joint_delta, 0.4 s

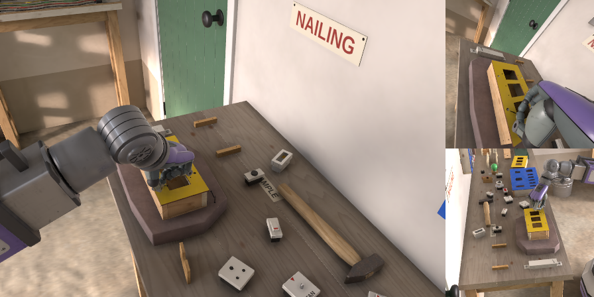R joints -5 107 45 22 -77 -36, 624 132 98, -1 1 -100, 75 66 0, 0, tips 17 40 103, 20 53 101, 7 33 77, -8 30 70, -17 31 62. Torso joints 469. Base. Camera 481 -378 601, 37 70 -62, 90 -44 3

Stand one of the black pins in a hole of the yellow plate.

R507498508528480437500t500495502i499507502m499503509r500502505l499501505
